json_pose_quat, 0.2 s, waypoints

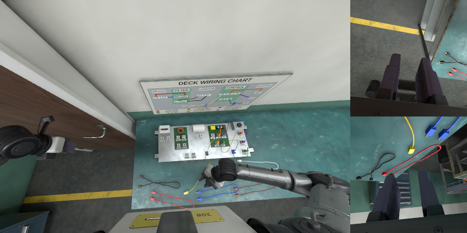R 110 -155 139, -35 44 -83, -78 -62 0, 28. L 300 450 338, 0 0 -100, 0 -100 0, 24. Base. Head -4 69. Camera 216 -4 852, 36 -2 -93, -6 -100 0
{"right": {"position": [0.110, -0.155, 0.139], "rotation": [0.130, -0.860, 0.416, 0.265], "gripper": 0.028}, "left": {"position": [0.300, 0.450, 0.338], "rotation": [0.000, 1.000, 0.001, 0.002], "gripper": 0.024}, "base": [0.000, 0.000, 0.000], "head": [-0.063, 1.201]}

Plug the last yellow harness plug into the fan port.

{"right": {"position": [0.072, -0.127, 0.123], "rotation": [0.213, -0.783, 0.471, 0.346]}, "left": {"position": [0.300, 0.450, 0.337]}}
